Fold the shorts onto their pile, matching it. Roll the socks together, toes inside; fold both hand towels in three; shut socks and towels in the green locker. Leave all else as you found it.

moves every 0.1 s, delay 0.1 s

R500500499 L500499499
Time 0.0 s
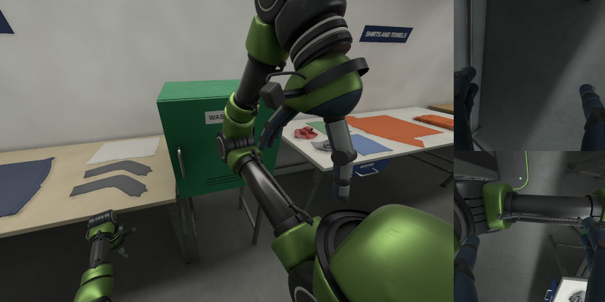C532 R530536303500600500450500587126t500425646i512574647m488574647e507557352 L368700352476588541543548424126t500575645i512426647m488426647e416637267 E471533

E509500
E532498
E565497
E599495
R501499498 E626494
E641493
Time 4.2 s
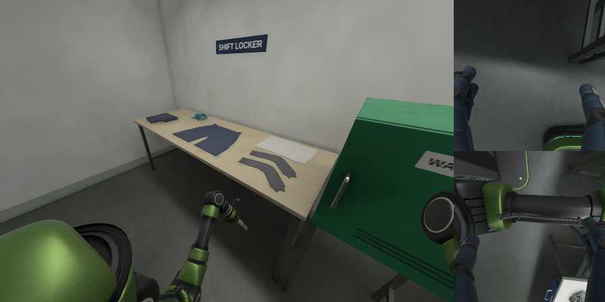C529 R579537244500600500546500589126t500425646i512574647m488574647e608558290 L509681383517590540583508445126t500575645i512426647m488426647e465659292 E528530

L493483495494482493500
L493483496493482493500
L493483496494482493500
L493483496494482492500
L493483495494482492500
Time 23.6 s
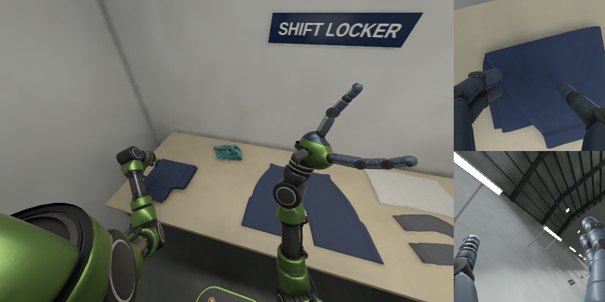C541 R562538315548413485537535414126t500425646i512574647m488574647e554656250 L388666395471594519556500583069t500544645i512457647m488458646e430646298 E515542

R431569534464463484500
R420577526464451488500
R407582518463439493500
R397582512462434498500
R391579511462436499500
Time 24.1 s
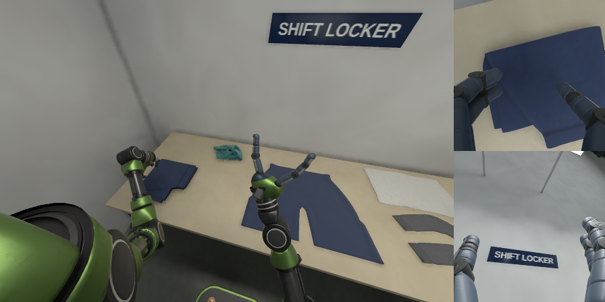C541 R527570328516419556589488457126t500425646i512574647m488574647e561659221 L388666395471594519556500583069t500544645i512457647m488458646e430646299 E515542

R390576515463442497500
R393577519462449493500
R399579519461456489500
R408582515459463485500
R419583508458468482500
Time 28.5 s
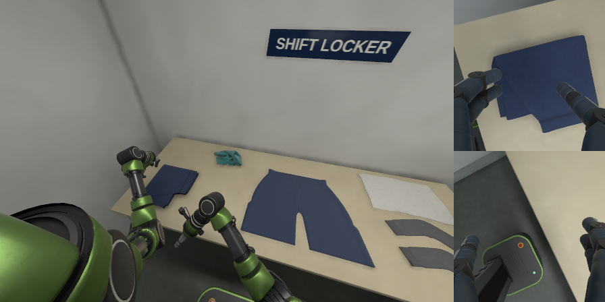C541 R460674316469593521558501581126t500425646i512574647m488574647e537653255 L388666395471594519556500583069t500544645i512457647m488458646e430646298 E515542

R500498499
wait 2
B500501497
B500504490
B500507481
B500511473
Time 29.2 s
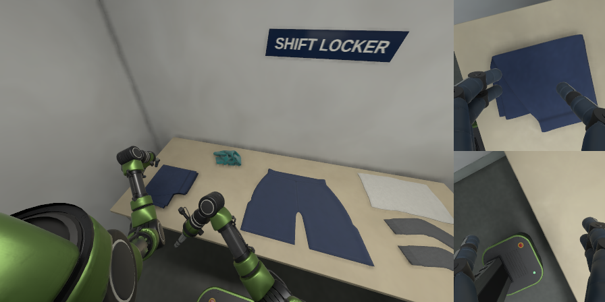C541 R460674317469593521558501581126t500425646i512574647m488574647e537653255 L388666395471594519556500583069t500544645i512457647m488458646e430646299 E515542

L500500499 B501514464
B501517456
B502520448
B502523442
B502525435
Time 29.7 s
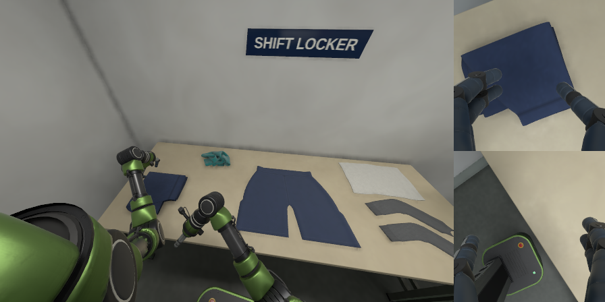C541 R460674317469593521558501581126t500425646i512574647m488574647e536653255 L388666395471594519556500583069t500544645i512457647m488458646e430646300 E515542

B502527429
B502529424
B503531421
B503532417
B503533414
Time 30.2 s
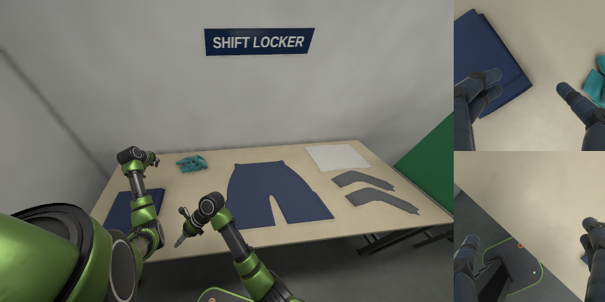C541 R460674317469593521558501581126t500425646i512574647m488574647e536653255 L388666395471594519556500583069t500544645i512457647m488458646e431646301 E515542

B503533413
B504533413
B504533413
B503533414
B503532416
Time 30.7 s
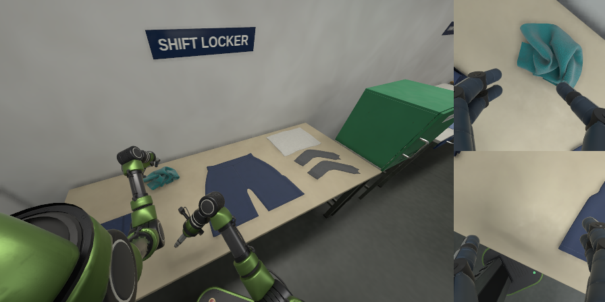C541 R460674317469593521558501581126t500425646i512574647m488574647e537653254 L388666395471594519556500583069t500544645i512457647m488458646e431646301 E515542

B503531419
B502530423
B502528427
B502526433
B502523439
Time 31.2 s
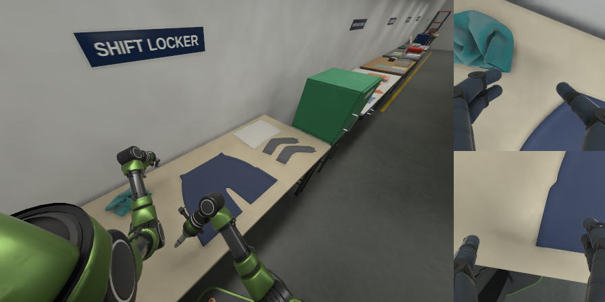C541 R460674316469593521558501581126t500425646i512574647m488574647e537653255 L388666395471594519556500583069t500544645i512457647m488458646e431646300 E515542

B501521446
B501518453
B501515461
B501512469
B501508478
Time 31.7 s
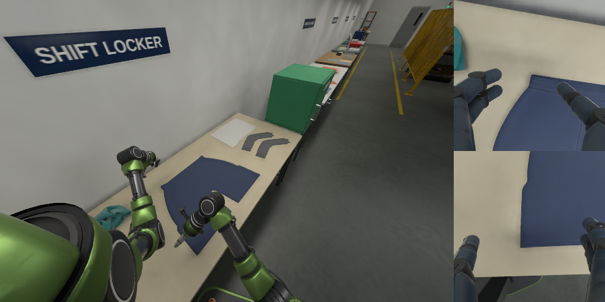C541 R460674316469593521558501581126t500425646i512574647m488574647e537653255 L388666395471594519556500583069t500544645i512457647m488458646e431646299 E515542

B500505487
hold
hold
hold
hold
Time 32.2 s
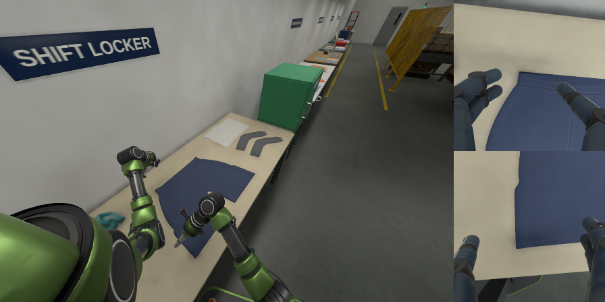C541 R460674316469593521558501581126t500425646i512574647m488574647e537653255 L388666395471594519556500583069t500544645i512457647m488458646e430646298 E515542

hold
E504500
E519500
E540500
E551500
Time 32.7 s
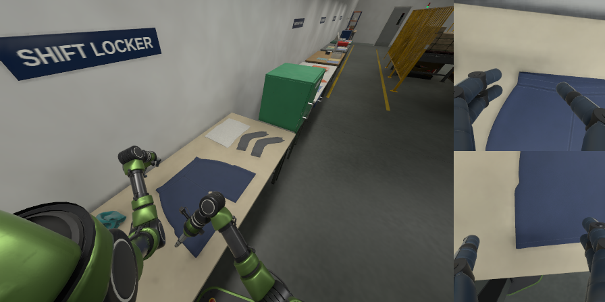C541 R463674318470593522561501579126t500425646i512574647m488574647e538653254 L394666399472594520558500581069t500544645i512457647m488458646e432646301 E517542

E543500
hold
hold
hold
hold
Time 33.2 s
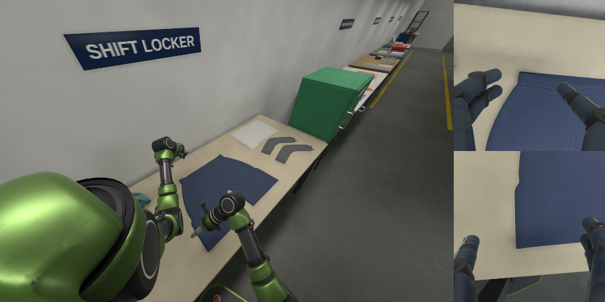C541 R479674323474593527574501568126t500425646i512574647m488574647e541653247 L424666415476594524572500570069t500544645i512457647m488458646e445646311 E527542

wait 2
R501505497498500498500t500502500i500498500m500498500 L501506498499500499500t500499500i500501500
R501511496497500497500t500504501i500497501m500497501 L503514498497500497500m500501500
R501516495495499495500t500513504i500490503m500490503 L503520498496500496500t500496500i500503500m500503500
R500517495495499495500t500506500i500494500m500494500 L504522499495500495500t500498500i500502500m500502500
R501517495495499495500t500506500i500497500m500497500 L503521499495500495500t500496500i500503500m500503500
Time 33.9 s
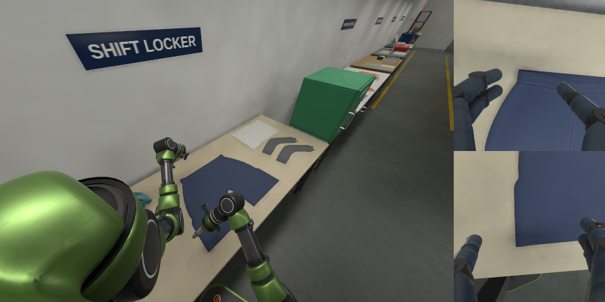C541 R479678322478595523573501568117t500433648i512568648m488568648e541652248 L425671415479595521572500570066t500542645i512459647m488459646e445646312 E527542

R501517495495500495500t500505501i500497501m500497501 L504522499495500495500t500499500i500501500m500501500
R501517495495500495500t500498499i500500499m500500499 L504522498496500496500i500501500
R501517495495500495500t500505498i500492498m500492498 L504522498496500496500t500499500
R501517495495499495500t500506498i500493498m500493498 L504521498496500495500t500499500i500501500m500501500
R501517495495499495500t500508499i500491499m500491499 L503521498495500495500
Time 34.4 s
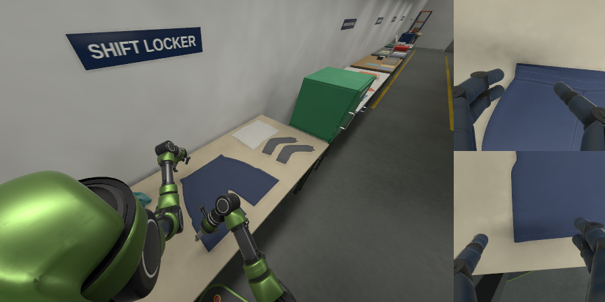C541 R479685320484598516573501568104t500439646i512560647m488560647e539651249 L427681415485598515572500570062t500540645i512460647m488460646e445645313 E527542

R500517495495499495500t500510500i500490500m500490500 L503522499495500495500t500496500i500503500m500503500
R500517495495500495500t500505500i500495500m500495500 L503522499495501495500t500499500i500501500m500501500
R501517495495500495500t500501500 L504522499496501495500t500496500i500503500m500503500
R501517495495500495500t500507500i500492500m500492500 L504521498496500496500t500499500i500501500m500501500
R501517495495499495500t500510500i500488500m500488500 L504522498496500496500t500501500i500502500m500501500
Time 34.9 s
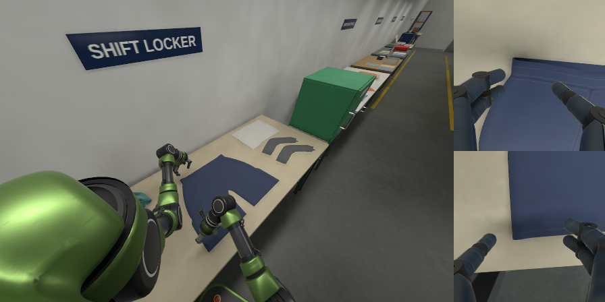C541 R480693319492599508573500569086t500448646i512551647m488551647e538650251 L428690415493599508572500569057t500536645i512462647m488463647e443643315 E527542

R501517495495499495500t500510500i500488500m500488500 L503521498495500496500t500501500i500501500
R501517495495499495500t500510500i500495500m500495500 L503521499495500495500i500502500m500502500
R500516495495500495500t500507499i500494500m500494500 L503519499496500495500
R500514496t500502500i500497500m500497500 L502517499497500497500i500501500m500501500
R500513497t500506499i500495500m500495500 L501514498
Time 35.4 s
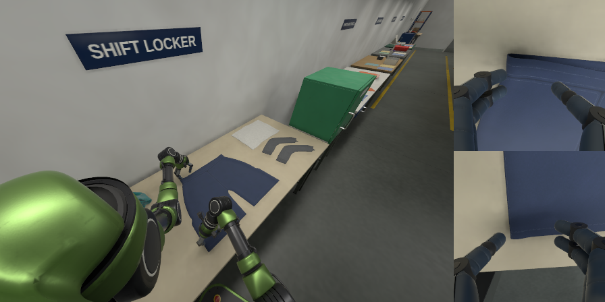C541 R480700317499600501572500569059t500462646i512538647m488538647e535649253 L430700414499600501572500569056t500537645i512464647m488464647e442641319 E527542

R501512498t500516497i500488498m500488498 L501512498
R501511498t500505499i500496499m500496499 L502511498
R501511499t500495501i500502500m500502500 L501511498
R500511499 L501510499
R500511499 L500510499
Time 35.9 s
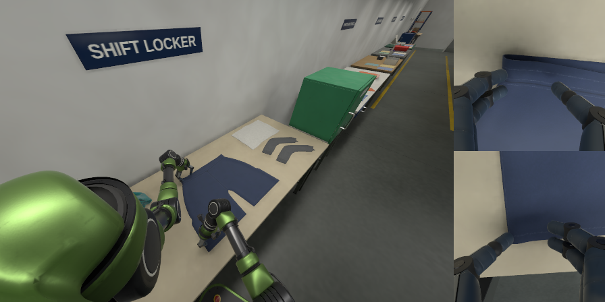C541 R480705317500600500572500569049t500467645i512533646m488533646e535649253 L430705414500600500572500569056t500537645i512464647m488464647e442641319 E527542

R500510499 L500509499
hold
L500502499
hold
hold
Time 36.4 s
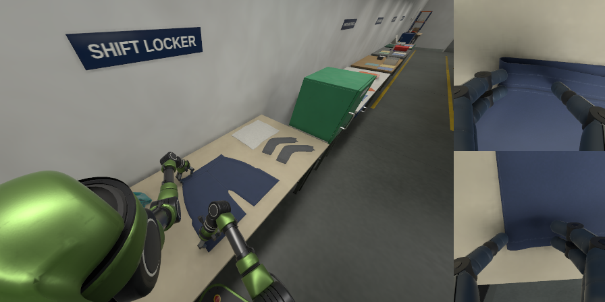C541 R480708317500600500572500569054t500463646i512535646m488535646e535649253 L430708414500600500572500569056t500537645i512464647m488464647e442640320 E527542

R501500498
R501501498 L501500498
R501502499 L501501498
R500503499
R500503499
R500503499 L500500499
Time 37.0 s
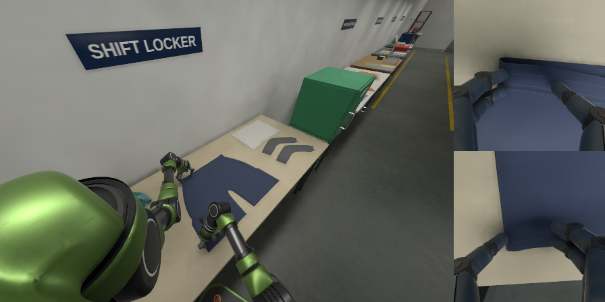C541 R480710317500600500572500569054t500463646i512535646m488535646e535649253 L430709414499600500572500569056t500537645i512464647m488464647e442640320 E527542

R500503499 L500500499
R500503499 L500501499
R501503499
R501503498
L501499499
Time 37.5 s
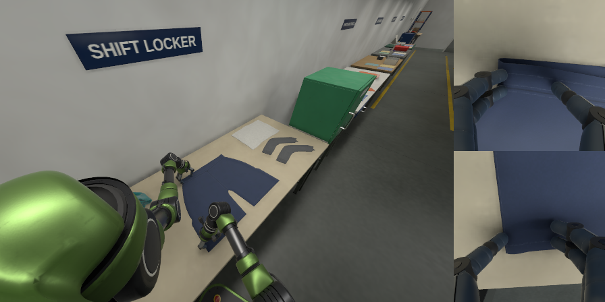C541 R480711317500600500572500569054t500463646i512535646m488535646e535649254 L430710414500600500572500569056t500537645i512464647m488464647e442640320 E527542

R500502498 L501500499
R500503499
R500503499 L500501499
R501503499
hold
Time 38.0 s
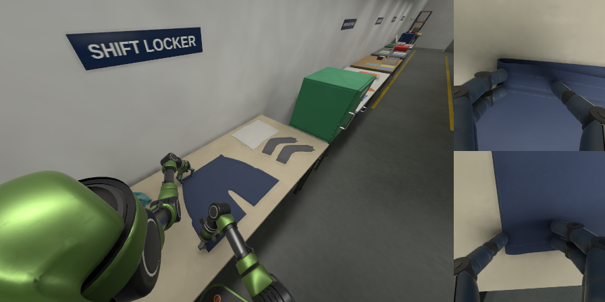C541 R480712317500600500572500569054t500463646i512535646m488535646e535649254 L430710415499600500572500569056t500537645i512464647m488464647e442640320 E527542

R501502499i500501501m500501501 L500500499
L500501499
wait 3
Ri500502501m500502501
L501500499
L501501499
